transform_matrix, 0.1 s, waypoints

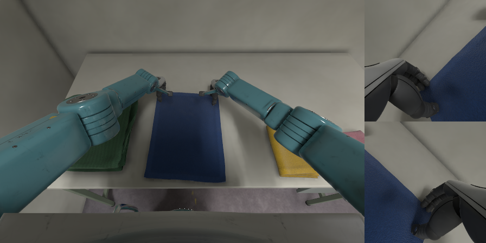R 635 -145 817, 0 0 -100, 100 -5 0, 40, tips 15 19 124, 21 74 125, 4 74 125. L 655 98 817, 3 0 -100, -99 13 -3, 40, tips 15 -19 124, 21 -74 126, 4 -74 125. Base. Head 0 57. Camera 112 0 1426, 54 0 -84, 0 -100 0
right matrix: 0.053 0.999 0.002 0.635 0.999 -0.053 0.002 -0.145 0.002 0.002 -1.000 0.817; gripper: 0.040; thumb: 0.015 0.019 0.124; index: 0.021 0.074 0.125; middle: 0.004 0.074 0.125
left matrix: -0.128 -0.991 0.034 0.655 -0.992 0.128 -0.004 0.098 -0.001 -0.034 -0.999 0.817; gripper: 0.040; thumb: 0.015 -0.019 0.124; index: 0.021 -0.074 0.126; middle: 0.004 -0.074 0.125
base: 0.000 0.000 0.000
head: 0.000 0.998

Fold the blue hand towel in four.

right matrix: 0.053 0.999 -0.001 0.635 0.999 -0.053 0.002 -0.146 0.002 -0.002 -1.000 0.815; gripper: 0.000; thumb: 0.017 0.048 0.117; index: 0.020 0.055 0.121; middle: 0.004 0.063 0.123
left matrix: -0.126 -0.991 0.038 0.653 -0.992 0.126 -0.002 0.098 -0.003 -0.038 -0.999 0.813; gripper: 0.001; thumb: 0.018 -0.047 0.118; index: 0.021 -0.055 0.121; middle: 0.004 -0.064 0.123
base: -0.001 0.000 0.000
head: 0.000 0.990
